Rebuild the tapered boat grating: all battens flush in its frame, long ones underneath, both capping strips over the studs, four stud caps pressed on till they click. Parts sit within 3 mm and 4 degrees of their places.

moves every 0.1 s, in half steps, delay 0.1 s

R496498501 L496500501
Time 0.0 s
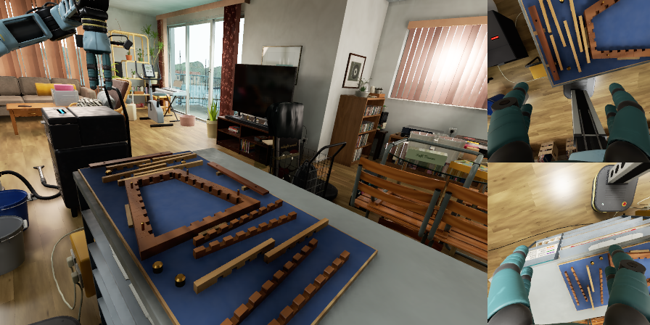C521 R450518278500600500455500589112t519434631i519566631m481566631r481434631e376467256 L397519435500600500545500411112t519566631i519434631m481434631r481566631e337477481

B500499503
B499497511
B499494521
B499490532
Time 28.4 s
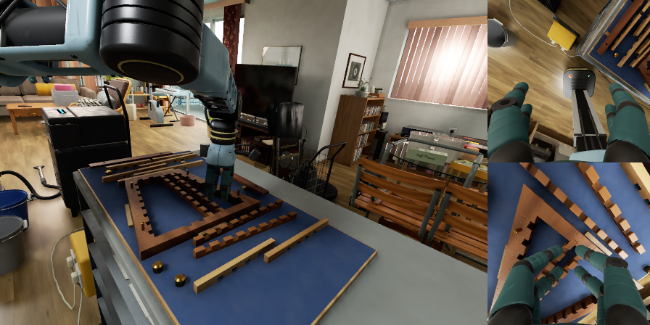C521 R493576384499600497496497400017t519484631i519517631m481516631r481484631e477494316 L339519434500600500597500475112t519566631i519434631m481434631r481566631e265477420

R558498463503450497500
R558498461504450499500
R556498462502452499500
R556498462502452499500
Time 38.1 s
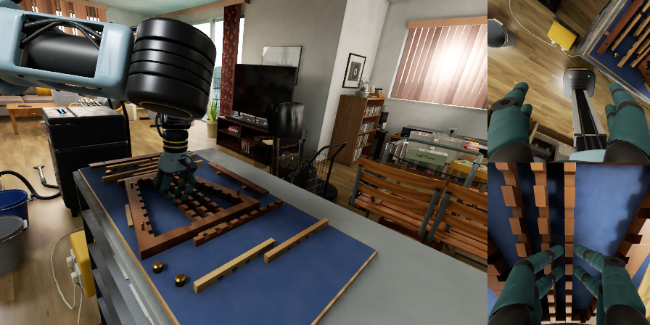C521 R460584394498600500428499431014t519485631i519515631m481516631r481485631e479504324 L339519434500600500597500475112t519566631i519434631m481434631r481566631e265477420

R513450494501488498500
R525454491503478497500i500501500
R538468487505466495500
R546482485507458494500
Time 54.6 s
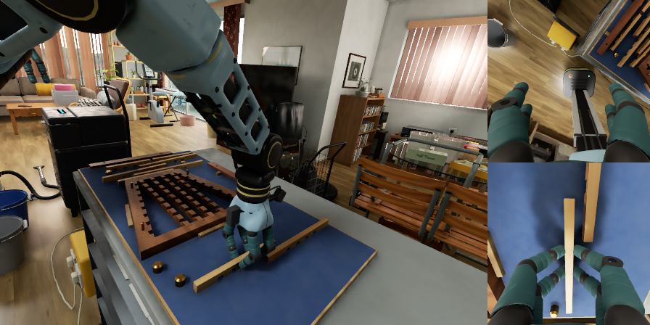C521 R509588345500600500567500425006t519490630i519512631m481511631r481489631e469483303 L339519434500600500597500475112t519566631i519434631m481434631r481566631e265477420

R498484499
R498470499r500526485
R496454501t500516492
R487444512e483484482
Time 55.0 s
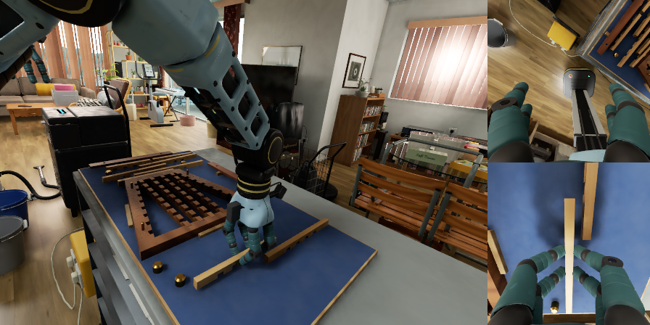C521 R509585345500600500567500425006t519490630i519512631m481511631r481489631e469482302 L339519434500600500597500475112t519566631i519434631m481434631r481566631e265477420

R473442530
R453450556
R435464580
R421480598
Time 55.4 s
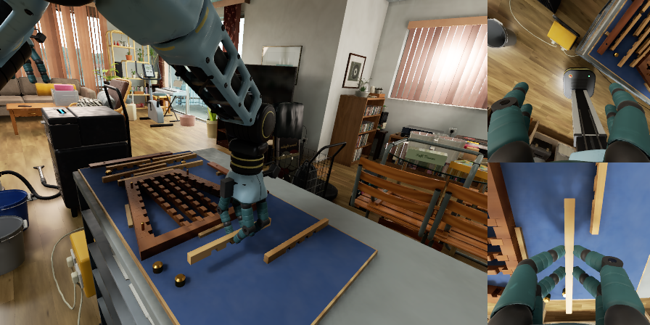C521 R502575353500600500567499425006t519490630i519512631m481511631r481489631e466478300 L339519434500600500597500475112t519566631i519434631m481434631r481566631e265477420

R415490606
R412496609
R412498609
R410498610
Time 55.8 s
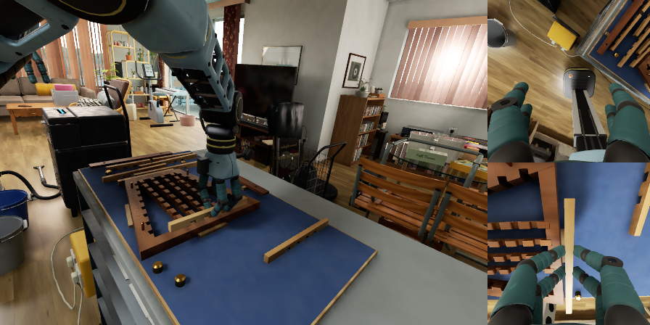C521 R488574372500600499567499425006t519490630i519512631m481511631r481489631e471483307 L339519434500600500597500475112t519566631i519434631m481434631r481566631e265477420

R410498610502502499500
R410498610
R412498609
R415500606500500500500
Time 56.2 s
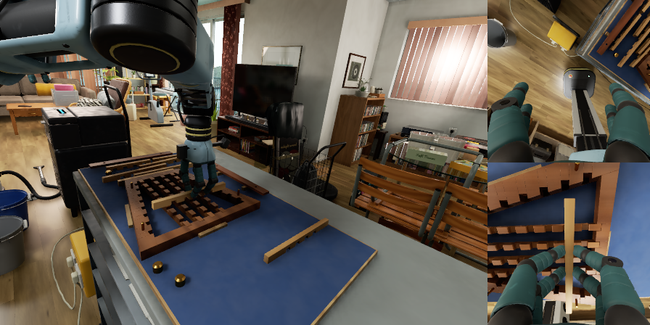C521 R475574388501600499566499425006t519490630i519512631m481511631r481489631e476491315 L339519434500600500597500475112t519566631i519434631m481434631r481566631e265477420

R419500599
R435504580
R456510552e499552558
R476518525
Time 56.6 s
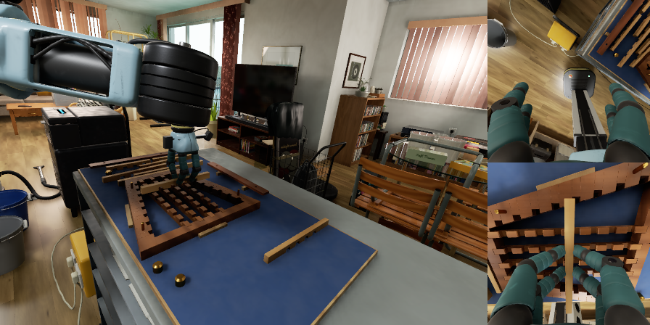C521 R462575405500600499566499425006t519490630i519512631m481511631r481489631e480511331 L339519435500600500597500475112t519566631i519434631m481434631r481566631e265477419

R488526508
R494528500
R498524499
R500516500
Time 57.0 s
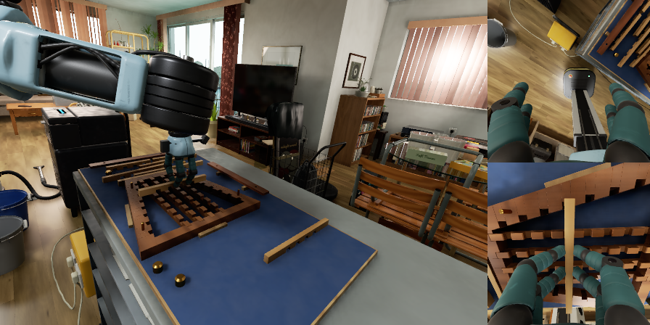C521 R461579406501600499566499425006t519490630i519512631m481511631r481489631e479512333 L339519434500600500597500475112t519566631i519434631m481434631r481566631e265477419

hold
R498502499
hold
hold
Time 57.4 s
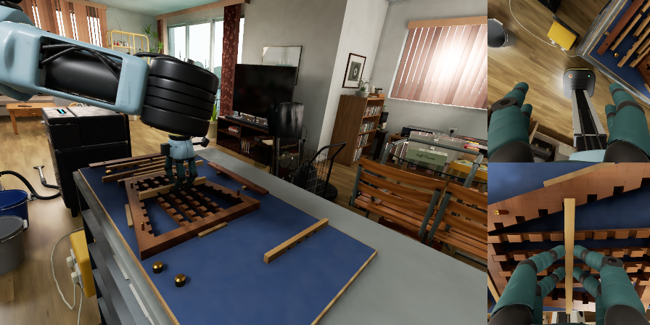C521 R461581406500600499566499425006t519490630i519512631m481511631r481489631e479513333 L339519434500600500597500475112t519566631i519434631m481434631r481566631e265477419

hold
R499500498
R499502498500496500500
R498504499500492500500
R498504499
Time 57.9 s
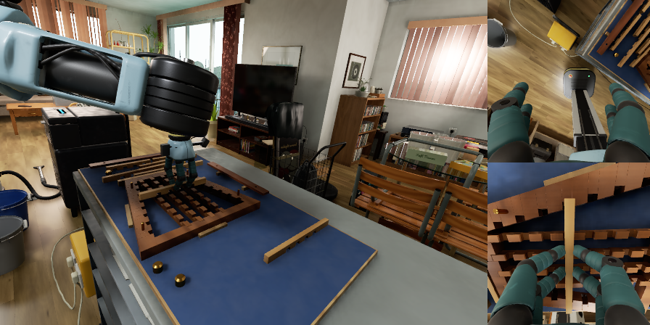C521 R461581406500600499568499426006t519490630i519512631m481511631r481489631e479513333 L339519434500600500597500475112t519566631i519434631m481434631r481566631e265477419

R498504499
R498504499
R498506499
R499508498
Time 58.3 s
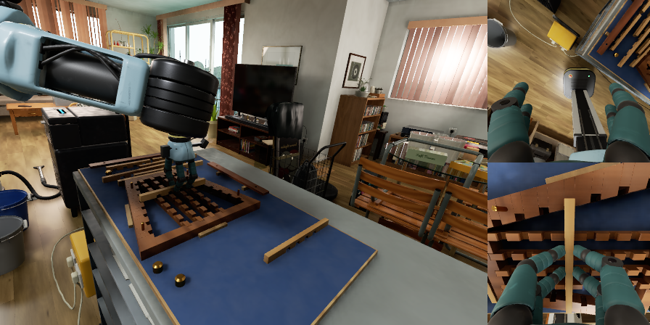C521 R461582406500600499569499427006t519490630i519512631m481511631r481489631e479514334 L339519434500600500597500475112t519566631i519434631m481434631r481566631e265477419

R499510498
R499510498
R498512499
R498512499
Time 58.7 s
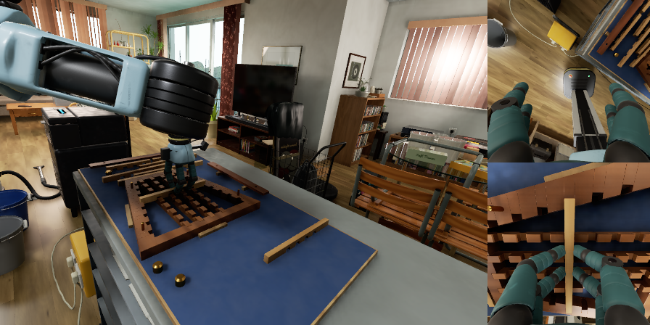C521 R461584406500600499569499427006t519490630i519512631m481511631r481489631e479514334 L339519434500600500597500475112t519566631i519434631m481434631r481566631e265477419

R499512498
R499512498
R498510499
R498508499
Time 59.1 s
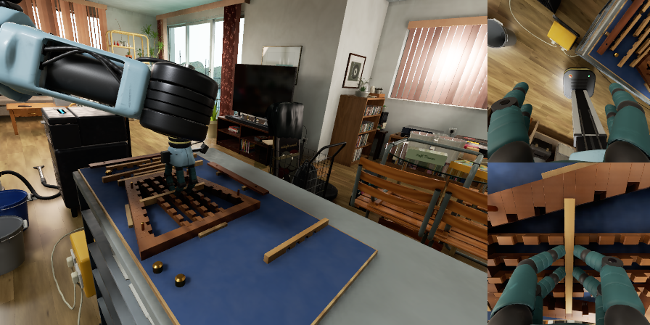C521 R461586406500600499569499427006t519490630i519512631m481511631r481489631e479515334 L339519434500600500597500475112t519566631i519434631m481434631r481566631e265477420

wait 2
R499500498t500512495i500478489m500479489r500520490
Rt500504498i500492497m500492497r500507497
Rt500499500i500501500m500501500r500499500
Rt500497500i500503500m500503500r500497500
R498498499i500503500m500503500
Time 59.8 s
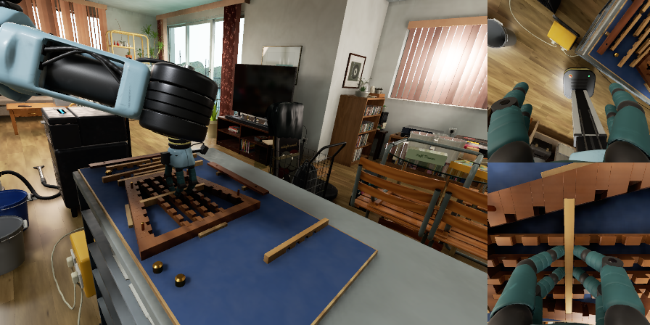C521 R461587406500600499569499427008t519488630i519513631m481512631r481488631e479515334 L339519434500600500597500475112t519566631i519434631m481434631r481566631e265477420

R498496499
R498488499
R498478499i500499500
R498464499t500499500i500499500r500499500
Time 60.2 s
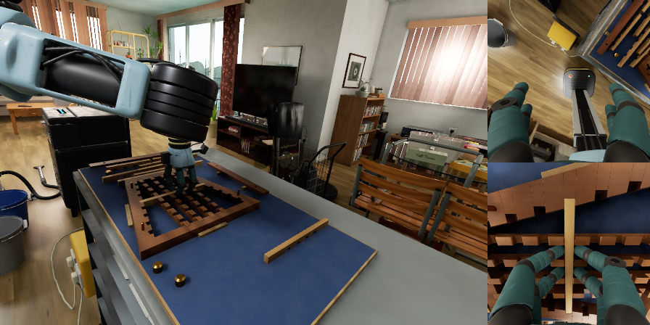C521 R461586406500600499569499427013t519486630i519515631m481515631r481486631e479515334 L339519434500600500597500475112t519566631i519434631m481434631r481566631e265477420

R493452504
R477448523
R457454547500498500500i500501500
R435468574
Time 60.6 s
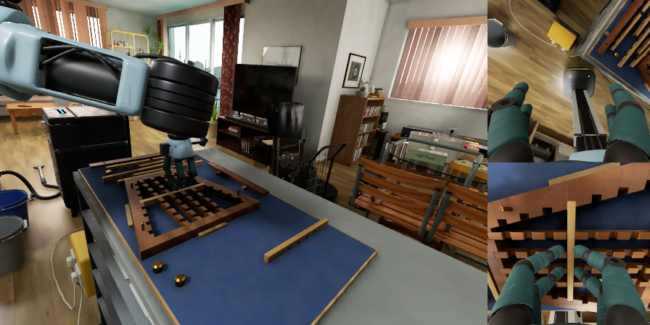C521 R460580407500600499569499427013t519486630i519515631m481515631r481485631e479514335 L339519434500600500597500475112t519566631i519434631m481434631r481566631e265477420

R419482591500496500500t500499501
R410490602
R406496605502496499500
R406498605
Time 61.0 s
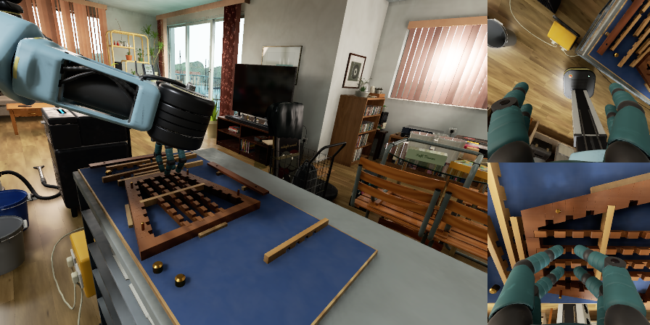C521 R448576421500600499570499429014t519485631i519515631m481515631r481485631e475523350 L339519434500600500597500475112t519566631i519434631m481434631r481566631e265477420

R406498603504496499500
R411498597
R419498589502496499500
R440502566
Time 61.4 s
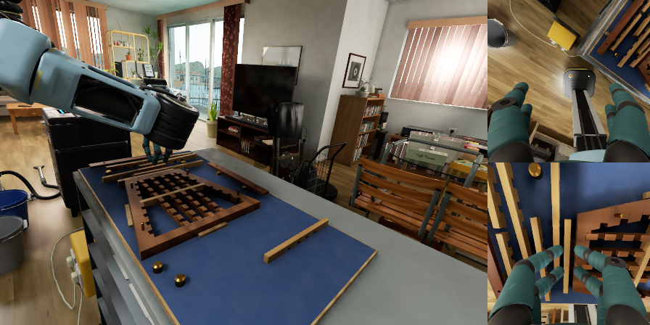C521 R431576441500600499571499430015t519484631i519516631m481515631r481485631e461529374 L339519434500600500597500475112t519566631i519434631m481434631r481566631e265477419

R461504540
R482504517
hold
hold
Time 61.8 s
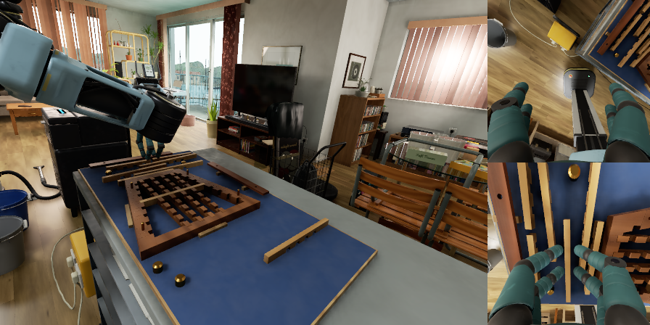C521 R424576448500600499572499431015t519484631i519516631m481515631r481485631e456529379 L339519435500600500597500475112t519566631i519434631m481434631r481566631e265477419

hold
hold
hold
hold
R501500498
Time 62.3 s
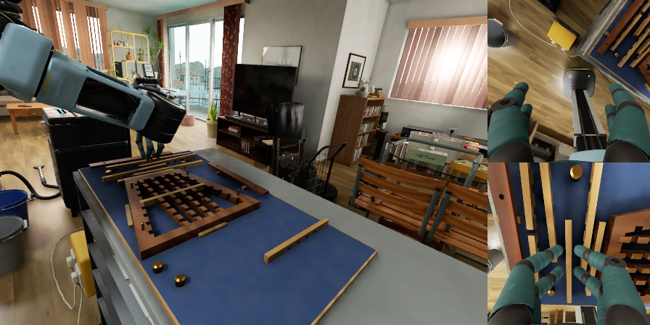C521 R424576448500600500572500431015t519484631i519516631m481515631r481485631e456529379 L339519434500600500597500475112t519566631i519434631m481434631r481566631e265477419

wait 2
R501506498
R501514498
R501526498
R501536498
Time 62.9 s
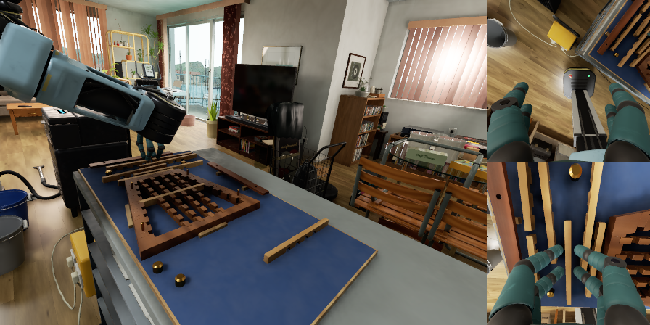C521 R425578448500600500572500431015t519484631i519516631m481515631r481485631e456529379 L339519434500600500597500475112t519566631i519434631m481434631r481566631e265477419

R499544498
R499544496
R499536498
R499528496
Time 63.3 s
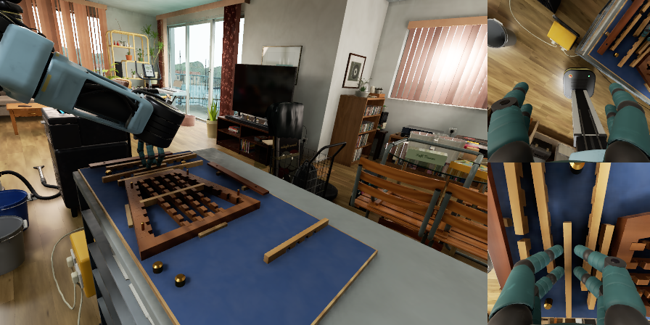C521 R425585448500600499572499431015t519484631i519516631m481515631r481485631e456531378 L339519434500600500597500475112t519566631i519434631m481434631r481566631e265477419

R499516498
hold
hold
hold
